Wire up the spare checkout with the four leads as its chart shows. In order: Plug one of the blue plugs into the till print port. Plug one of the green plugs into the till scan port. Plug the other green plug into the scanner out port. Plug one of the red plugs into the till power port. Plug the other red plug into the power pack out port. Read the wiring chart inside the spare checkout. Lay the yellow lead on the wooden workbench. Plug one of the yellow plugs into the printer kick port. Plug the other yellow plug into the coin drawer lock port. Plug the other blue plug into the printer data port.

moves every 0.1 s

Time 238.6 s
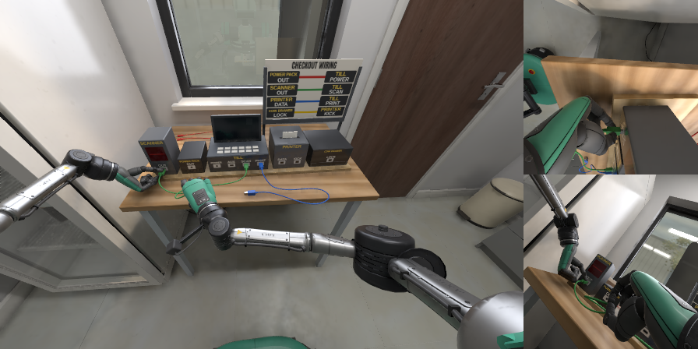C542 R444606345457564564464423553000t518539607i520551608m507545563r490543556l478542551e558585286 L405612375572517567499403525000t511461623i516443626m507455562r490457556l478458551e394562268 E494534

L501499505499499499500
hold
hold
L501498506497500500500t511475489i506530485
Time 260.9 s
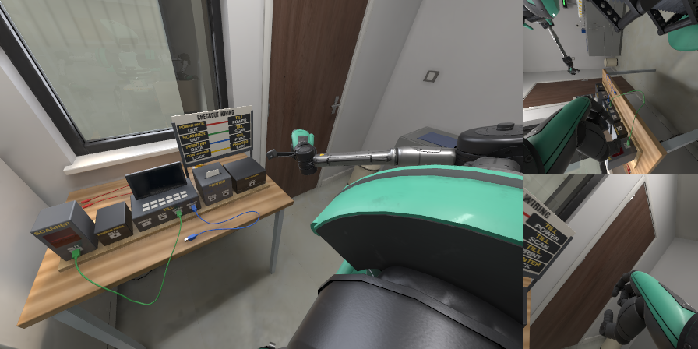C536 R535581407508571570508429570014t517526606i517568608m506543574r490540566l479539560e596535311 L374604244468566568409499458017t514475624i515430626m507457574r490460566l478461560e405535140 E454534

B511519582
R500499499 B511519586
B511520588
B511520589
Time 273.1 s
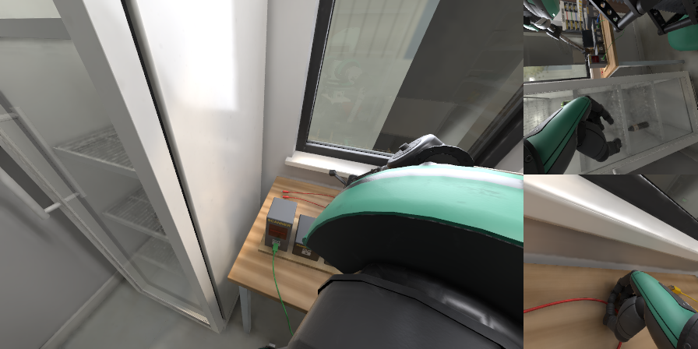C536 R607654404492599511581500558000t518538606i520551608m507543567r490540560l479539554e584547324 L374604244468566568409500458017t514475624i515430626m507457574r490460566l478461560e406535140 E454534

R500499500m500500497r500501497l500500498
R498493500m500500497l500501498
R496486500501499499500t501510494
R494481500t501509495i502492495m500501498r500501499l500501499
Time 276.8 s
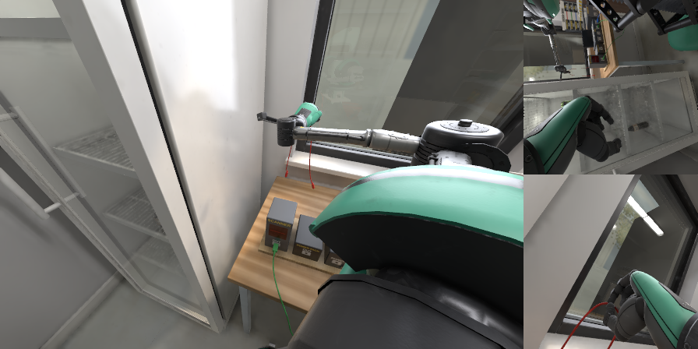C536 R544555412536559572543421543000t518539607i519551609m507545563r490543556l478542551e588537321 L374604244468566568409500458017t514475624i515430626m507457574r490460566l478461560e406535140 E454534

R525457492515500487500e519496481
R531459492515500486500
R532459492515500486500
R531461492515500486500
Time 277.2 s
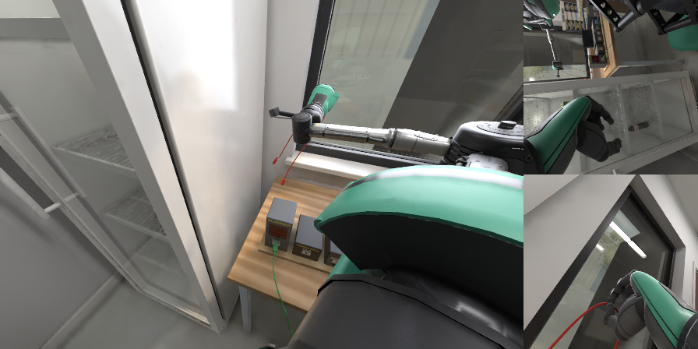C536 R555537409545536581527407526000t518539607i519551609m507545563r490543556l478542551e595534312 L374604244468566568409500458017t514475624i515430626m507457574r490460566l478461560e405534140 E454534

R530460492515499486500
R530460492515499486500
R531460492514500486500
R529463493513500488500
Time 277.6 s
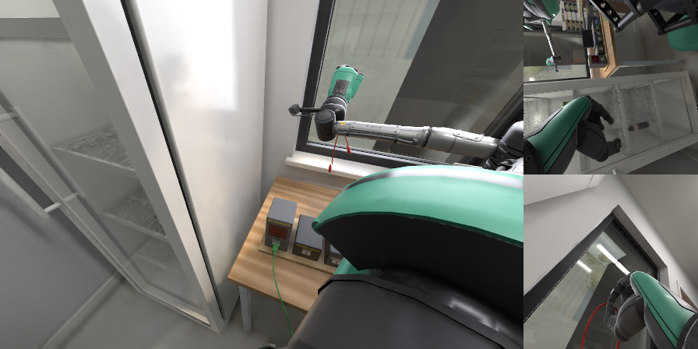C536 R567520406549510586508401507000t518539607i519551609m507545563r490543556l478542551e602530302 L374604244468566568409500458017t514475624i515430626m507457574r490460566l478461560e406534140 E454534

R524470494511500490500
R514482497507500494500
hold
Rt501508496i502492495
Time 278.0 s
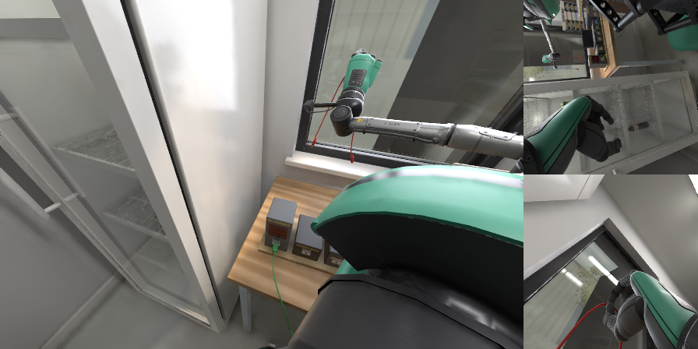C536 R574511404549497587498400497000t518539607i519551609m507545563r490543556l478542551e604527297 L374604244468566568409500458017t514475624i515430626m507457574r490460566l478461560e405534140 E454534

Rt500505497i501495496
hold
Rl501500501
hold
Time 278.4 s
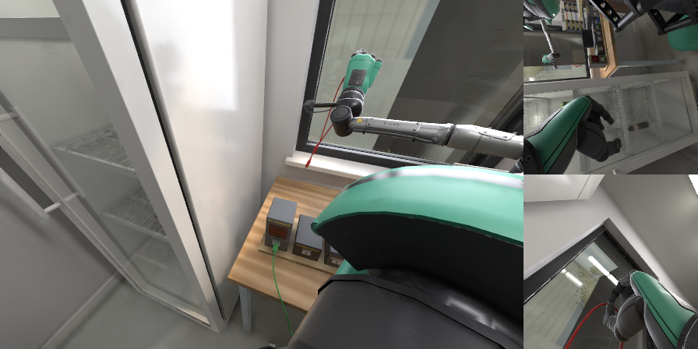C536 R574511404550497587498400497000t518539607i519552609m507545563r490543556l478542551e604527297 L374604244468566568409500458017t514475624i515430626m507457574r490460566l478461560e406534140 E454534

Rm500499501
hold
hold
hold
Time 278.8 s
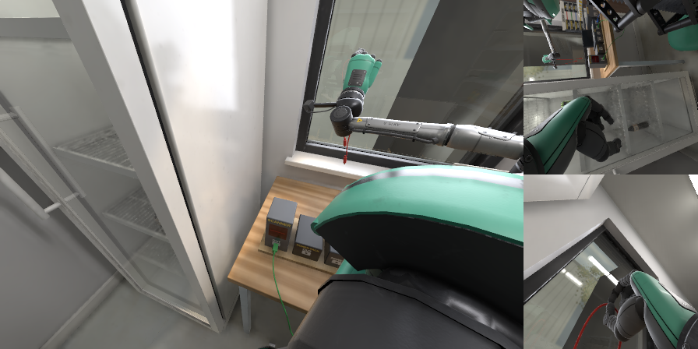C536 R574511404550497587498400497000t518539607i519552609m507544564r490543556l478542551e604527297 L374604244468566568409500458017t514475624i515430626m507457574r490460566l478461560e406534140 E454534

hold
hold
hold
hold
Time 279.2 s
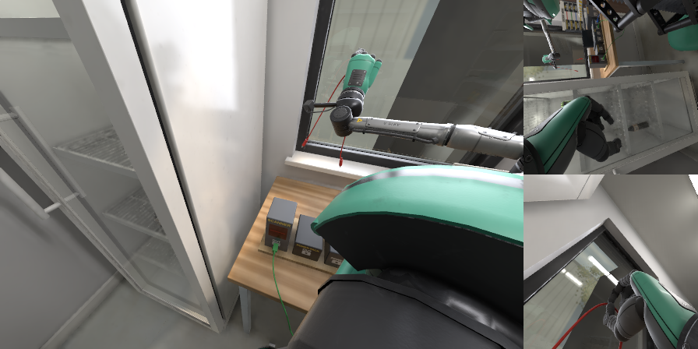C536 R574511404550497587498400497000t518539607i519552609m507544564r490543556l478542551e604528297 L374604244468566568409500458017t514475624i515430626m507457574r490460566l478461560e406534140 E454534

hold
hold
hold
hold
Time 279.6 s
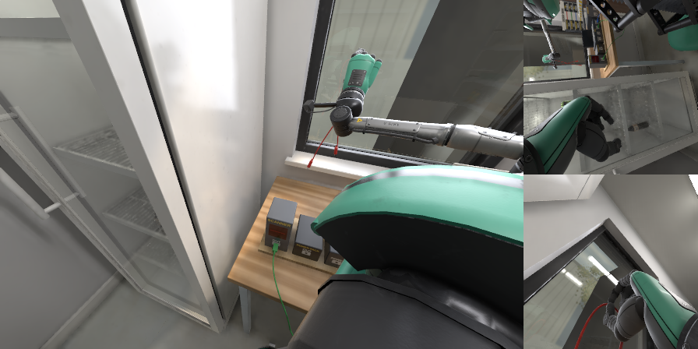C536 R574511404550497587498400497000t518539607i519552609m507544564r490543556l478542551e604528297 L374604244468566568409500458017t514475624i515430626m507457574r490460566l478461560e406534140 E454534

hold
hold
hold
hold
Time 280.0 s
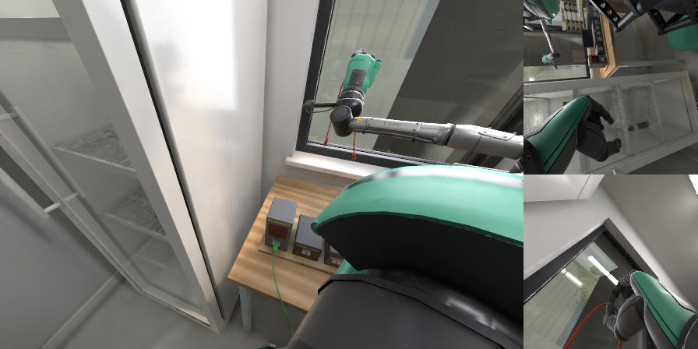C536 R574511404550497587498400497000t518539607i519552609m507544564r490543556l478542551e604527297 L374604244468566568409500458017t514475624i515430626m507457574r490460566l478461560e406534140 E454534

hold
hold
hold
hold
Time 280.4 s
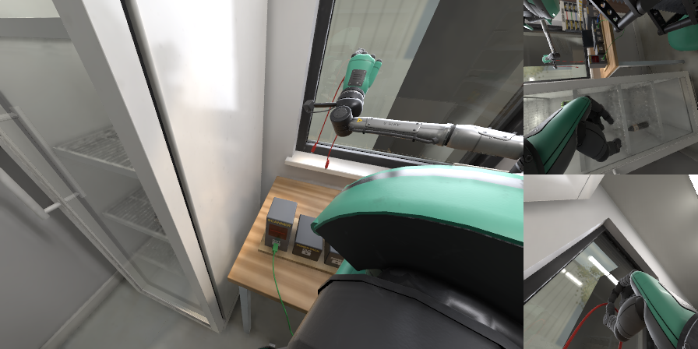C536 R574511404550497587498400497000t518539607i519552609m507544564r490543556l478542551e604527297 L374604244468566568409500458017t514475624i515430626m507457574r490460566l478461560e406534140 E454534

hold
hold
hold
hold
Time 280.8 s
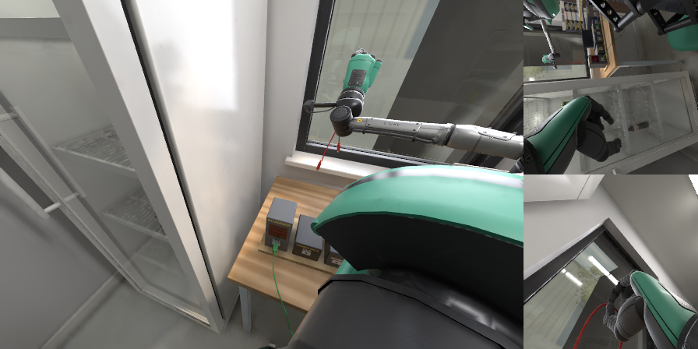C536 R574511404550497587498400497000t518539607i519552609m507544564r490543556l478542551e604527297 L374604244468566568409500458017t514475624i515430626m507457574r490460566l478461560e406534140 E454534

hold
hold
hold
hold
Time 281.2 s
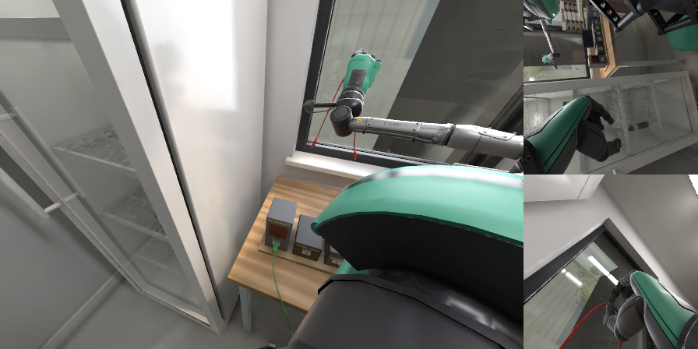C536 R574511404550497587498400497000t518539607i519552609m507544564r490543556l478542551e604527297 L374604244468566568409500458017t514475624i515430626m507457574r490460566l478461560e406534140 E454534

hold
hold
hold
hold
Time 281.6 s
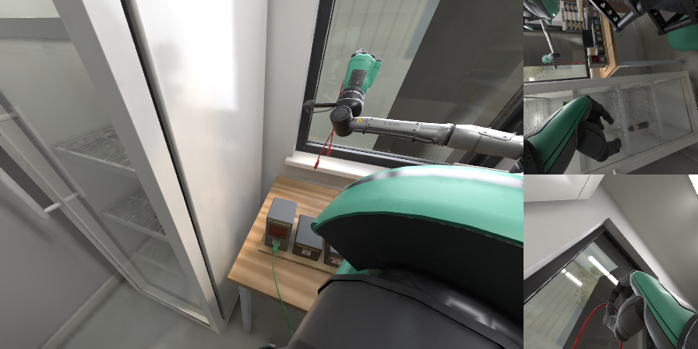C536 R574511404550497587498400497000t518539607i519552609m507544564r490543556l478542551e604527297 L374604244468566568409500458017t514475624i515430626m507457574r490460566l478461560e406534140 E454534

hold
hold
hold
hold
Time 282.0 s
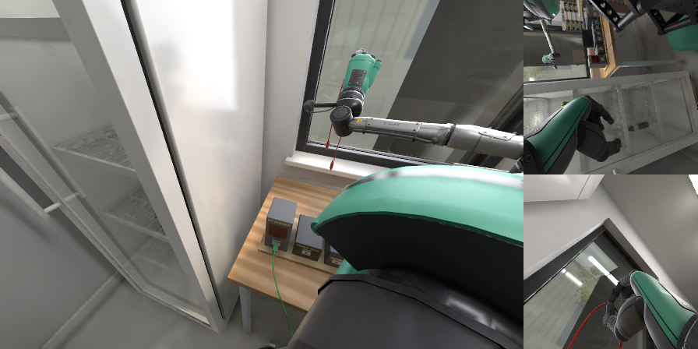C536 R574511404550497587498400497000t518539607i519552609m507544564r490543556l478542551e604527297 L374604244468566568409500458017t514475624i515430626m507457574r490460566l478461560e406534140 E454534

hold
hold
hold
hold
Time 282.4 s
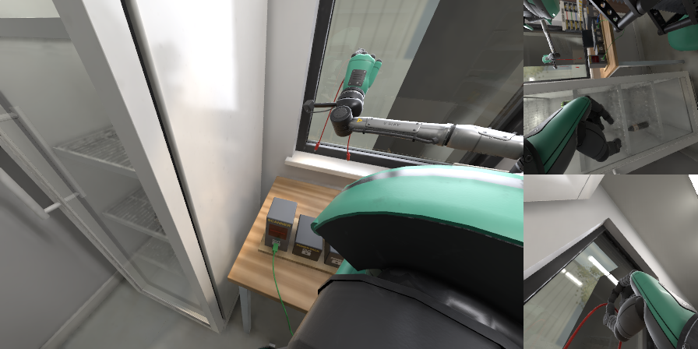C536 R574511404550497587498400497000t518539607i519552609m507544564r490543556l478542551e604527297 L374604244468566568409500458017t514475624i515430626m507457574r490460566l478461560e406534140 E454534

hold
hold
hold
hold
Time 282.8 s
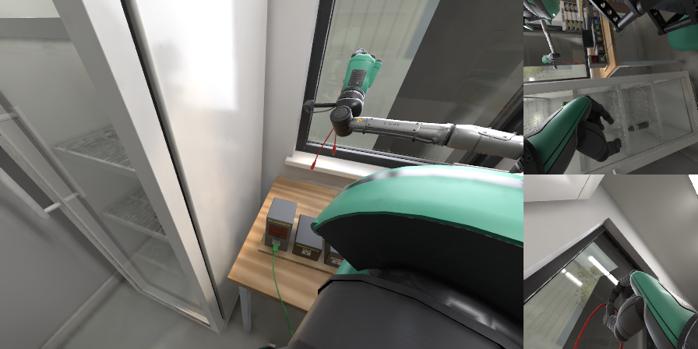C536 R574511404550497587498400497000t518539607i519552609m507544564r490543556l478542551e604527297 L374604244468566568409500458017t514475624i515430626m507457574r490460566l478461560e406534140 E454534

hold
hold
hold
hold
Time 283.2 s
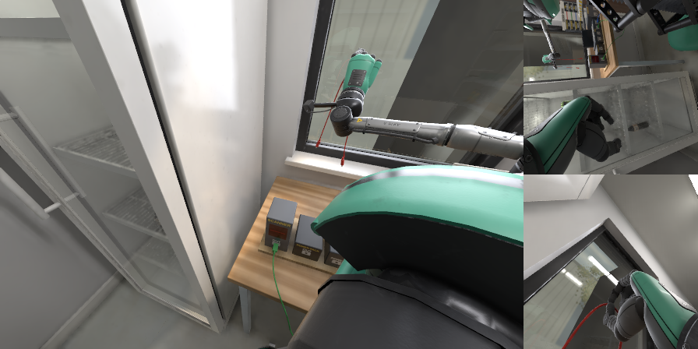C536 R574511404550497587498400497000t518539607i519552609m507544564r490543556l478542551e604527297 L374604244468566568409500458017t514475624i515430626m507457574r490460566l478461560e406534140 E454534

hold
hold
hold
hold
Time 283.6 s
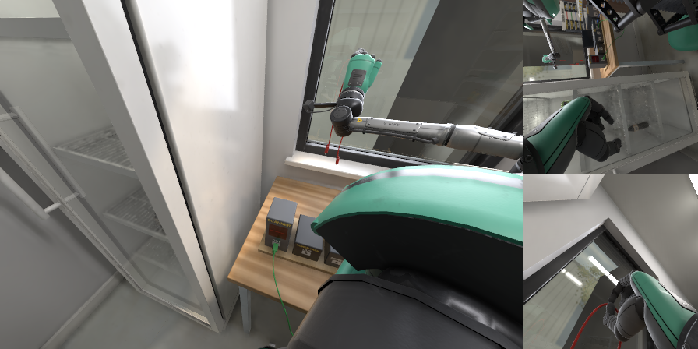C536 R574511404550497587498400497000t518539607i519552609m507544564r490543556l478542551e604527297 L374604244468566568409500458017t514475624i515430626m507457574r490460566l478461560e406534140 E454534

hold
hold
hold
hold
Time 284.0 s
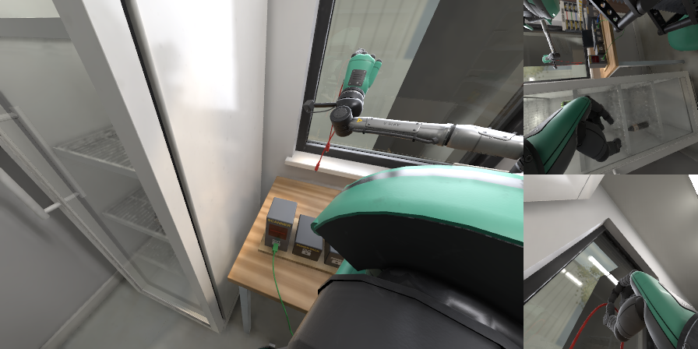C536 R574511404550497587498400497000t518539607i519552609m507544564r490543556l478542551e604527297 L374604244468566568409500458017t514475624i515430626m507457574r490460566l478461560e406534140 E454534

hold
hold
hold
Lt501501501i500499500
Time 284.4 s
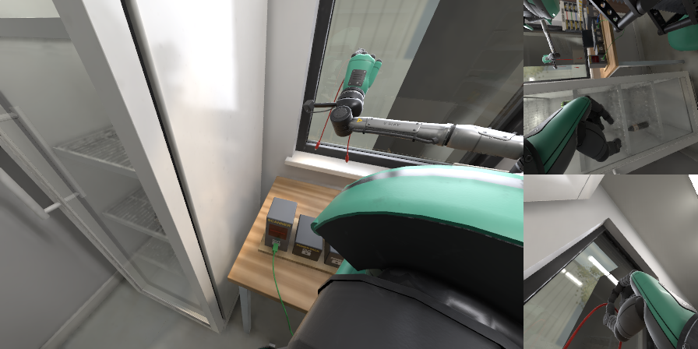C536 R574511404550497587498400497000t518539607i519552609m507544564r490543556l478542551e604527297 L374604244468566568409500458017t514475624i515430626m507457574r490460566l478461560e406534140 E454534

Lt500507502i499492501
Lt500519502i499479501
Lt500529499i500471499
Lt501529497i501474497
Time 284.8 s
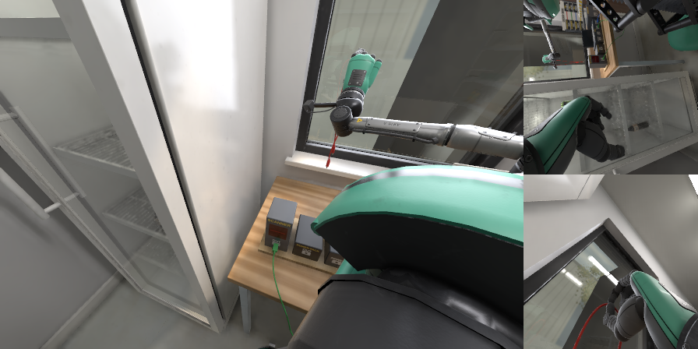C536 R574511404550497587498400497000t518539607i519552609m507544564r490543556l478542551e604527297 L374604244468566568409500458044t515493626i514410627m507457574r490460566l478461560e406534140 E454534

hold
Lt500509498i500494498
hold
hold
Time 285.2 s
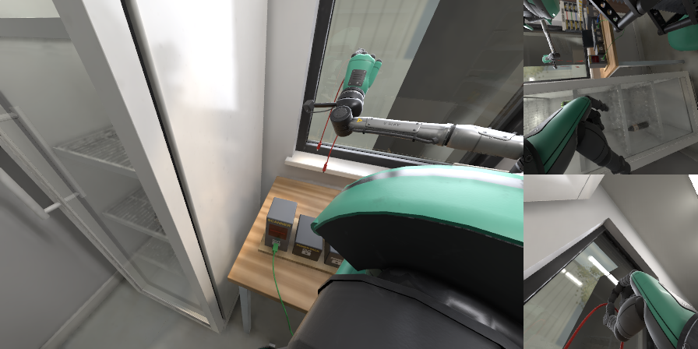C536 R574511404550497587498400497000t518539607i519552609m507544564r490543556l478542551e604527297 L374604244468566568409500458070t515512623i515395624m507457574r490460566l478461560e406534140 E454534

Li500499500
hold
hold
hold
